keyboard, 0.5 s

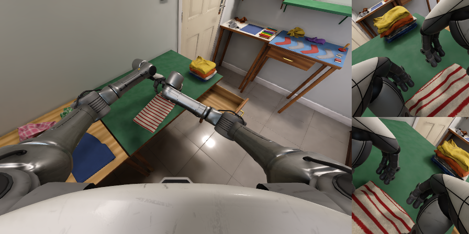R -17 604 582, -16 99 -5, 33 10 94, 58, tips 13 14 134, 25 88 136, 7 88 135, -12 89 132. L -107 605 639, 3 99 -16, -70 -10 -71, 58, tips 13 -14 134, 25 -88 135, 7 -88 135, -11 -89 131. Base. Head 0 56. Camera 1458, 0 83 55, 100 0 0

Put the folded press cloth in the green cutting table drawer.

R> a31 r9 s43 i3 e1 l1 index 0 1 0 L> a31 r10 s44 i3 q1 l2
